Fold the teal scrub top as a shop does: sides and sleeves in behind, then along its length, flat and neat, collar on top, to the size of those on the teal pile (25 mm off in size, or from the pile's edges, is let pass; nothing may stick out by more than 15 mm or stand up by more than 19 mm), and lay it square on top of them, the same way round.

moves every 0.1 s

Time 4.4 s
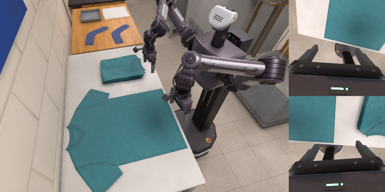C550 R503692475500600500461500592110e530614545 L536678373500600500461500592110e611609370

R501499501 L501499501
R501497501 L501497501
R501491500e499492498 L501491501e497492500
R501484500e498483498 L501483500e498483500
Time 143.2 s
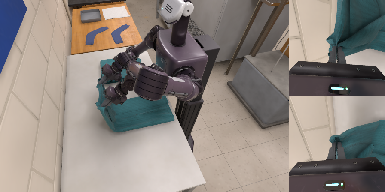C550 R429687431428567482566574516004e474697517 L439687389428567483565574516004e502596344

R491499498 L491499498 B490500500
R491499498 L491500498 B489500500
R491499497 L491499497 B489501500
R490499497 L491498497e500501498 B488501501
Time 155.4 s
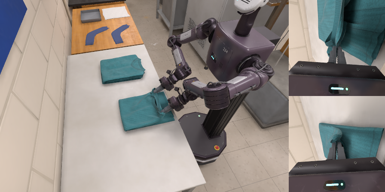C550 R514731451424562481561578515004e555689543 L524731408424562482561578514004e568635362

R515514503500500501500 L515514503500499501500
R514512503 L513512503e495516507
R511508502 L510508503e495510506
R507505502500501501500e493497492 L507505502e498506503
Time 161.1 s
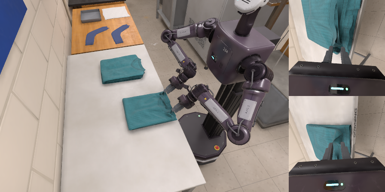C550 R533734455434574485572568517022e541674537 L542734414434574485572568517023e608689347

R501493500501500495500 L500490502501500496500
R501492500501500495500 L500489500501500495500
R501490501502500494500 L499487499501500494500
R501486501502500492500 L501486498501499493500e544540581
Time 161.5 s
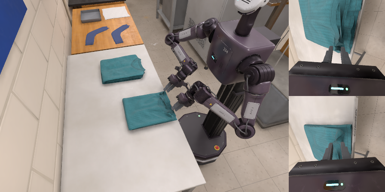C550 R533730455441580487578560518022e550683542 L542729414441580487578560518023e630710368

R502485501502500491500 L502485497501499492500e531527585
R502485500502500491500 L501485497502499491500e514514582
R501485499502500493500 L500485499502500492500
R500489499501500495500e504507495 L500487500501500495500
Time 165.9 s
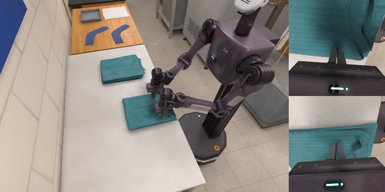C550 R511741449492600498597509523004e571711509 L521741406491600498597509524003e611716405

hold
hold
hold
R500499501
hold
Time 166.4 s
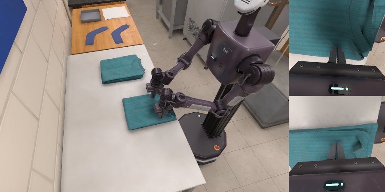C550 R510741449492600498597509523003e571711509 L521741406491600498597509524003e611716405

hold
hold
R503500501 L503499501
R505500501 L505499501
R507500502 L508499502
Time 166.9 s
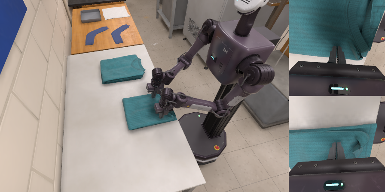C550 R511741449492600498597509523003e572711510 L522741406491600498597509524003e612716405

R510499503 L510499502
R512500503 L511500503
R513500503 L512500503500500499500
R514500503 L513500503
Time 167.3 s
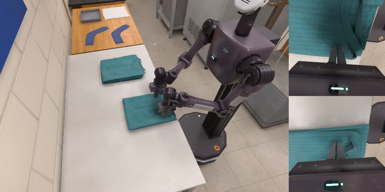C550 R516742451491600498597509523003e573712513 L527741408492600498597509524003e616717405

R513500503 L514500504
R513500503 L514500504
R514500503 L513500503
R514500503 L513501503
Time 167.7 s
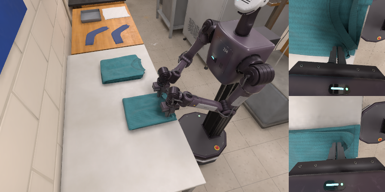C550 R522742452491600498597509523003e575712517 L532741409492600498597508524003e621718406

R513500503 L513501503
R513500504 L513500503
R513501503 L513500503
R512500503 L512500503
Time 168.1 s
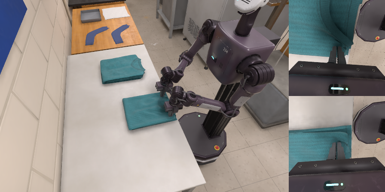C550 R527742453491600498597509523003e577712521 L538741410492600498597508524003e626718406

R510500503 L510500503
R508500502 L508500502
R505500501 L506500501
hold
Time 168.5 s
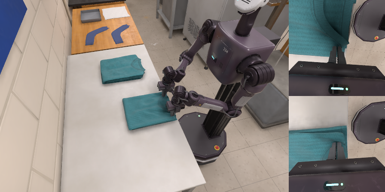C550 R530742454492600498597509523003e578712523 L540742411492600498597508524003e629718406

hold
R501499500
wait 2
R503500501 L503500501
R505500501 L504501501
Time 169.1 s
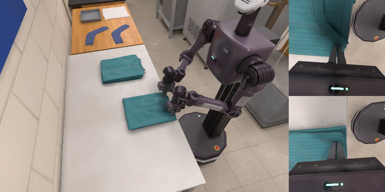C550 R531743454492600498597509523003e578712523 L541742411492600498597508524003e630718406

R507500502 L507501501
R509500502 L509501502
R511501502 L511501503
R513501503 L512501503
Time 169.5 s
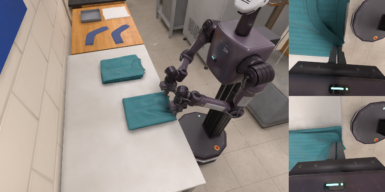C550 R534743455492600498597509523003e579712525 L545742412492600498597508524003e633718405

R513500503 L513501503
R513499503499500501500 L512500503500501501500
R512499503 L512499503
R512499503 L512499503499500501500
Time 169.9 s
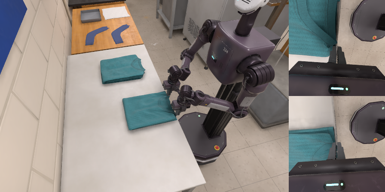C550 R540743456490600497597510523003e581712529 L550742413491600498597509523003e639718404

R512499503500500501500e498497507 L511499503
R510499503 L510499502
R507498502 L508499502
R505499501 L505498502500500501500
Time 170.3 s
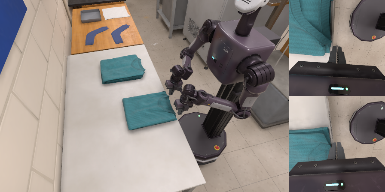C550 R543742457489599497597511523003e580711533 L553742414490599497597510523003e643718403

L503499501
R502499500
hold
hold
R501497501500500502540 L502496500500500501540
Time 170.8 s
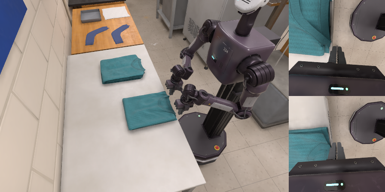C550 R544742457490599497597511523003e580711533 L554742414489599497597511523003e644717402

R502493502499500503540 L502492501499500503540
R503489503498500505540 L503488501499500505540
R503486503498500508540 L503485501499500507540
R502484503498500509529 L503485502498500509540
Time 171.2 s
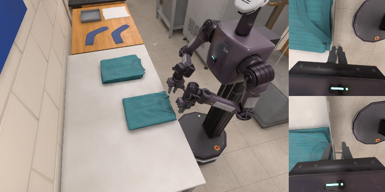C550 R544738458482598495595519523035e578708538 L555737414482598496596518523015e646717399

R501485503498500510500 L502486501497499511536
R500487502498500510500 L500487500497500511500
R500488502497500510500 L500487500498500510500
R499488501497500510500 L499488500498500510500
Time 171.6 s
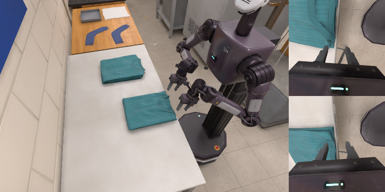C550 R544733459469595493592532522050e573702545 L555732415469595492592532522051e649715387

R498488501497500510500 L498489501497500510500
R498489501497500510500 L497490500497500510500
R497491501497500511500 L497490500498500511500
R496492500497500511500 L496492500498500511500
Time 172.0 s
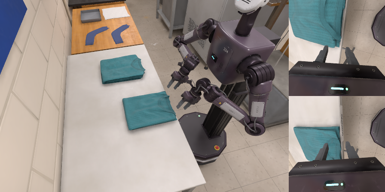C550 R543728460454588489586547520050e566693552 L553728415454588488586547521051e646710369

R496493499498499510500 L495493499498500510500
R495495499498499509500 L495495500498501509500
R495497499497500508500 L496497499498501508500
R497498499498500505500 L497499498499500506500
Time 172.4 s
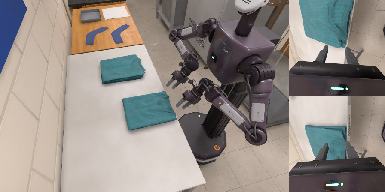C550 R540726459440579486576562519050e557682555 L551725414440579486577562518051e635700352

R499499500499500503500 L498500499500500503500
L500500500500500501500
hold
hold
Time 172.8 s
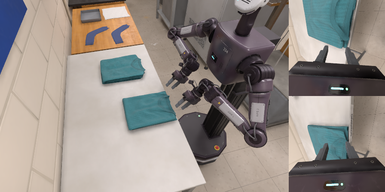C550 R539726459438577485575564518050e555679555 L550725414438577485575564518051e632697349

hold
hold
hold
L501500501
L501501501
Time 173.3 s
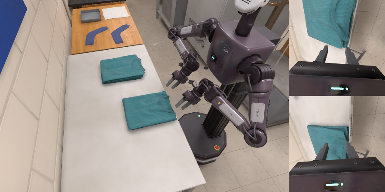C550 R539726459438577485575564518050e555679555 L550725414438577485575564518051e632697349

hold
hold
hold
R501501500500500501506 L500500500500500501506
R500503500 L500502499
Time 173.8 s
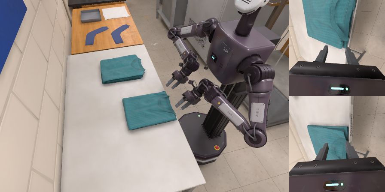C550 R539726459437577485574564518050e555679554 L550725414437577485574564518051e631696348

R498504501 L499504498
R499504501500500501500 L499504499499500501500
R499504501e494494498 L499504500
R498504501499500501500e495494498 L499505499500500501500
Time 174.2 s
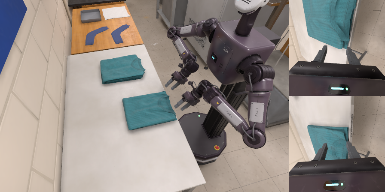C550 R538727459437576485574565518056e553677554 L549727414437576485574565518057e627693346

R499505501e497497500 L499505498
R500505501500500501500e498498499 L499505499500500501500
R500504501e497497498 L500505499
R499505501500500501500e497496498 L499504498499500501500
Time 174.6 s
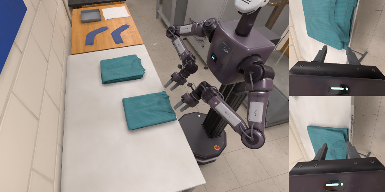C550 R537730460436575485573566518056e552675554 L548729413435575485573566518057e623689343

R499505501e496497498 L500505499
R499505501500500501500e496497498 L499505500500500501500
R499504501e495498498 L500505500
R500504501499500501500e496496497 L500505499500500501500
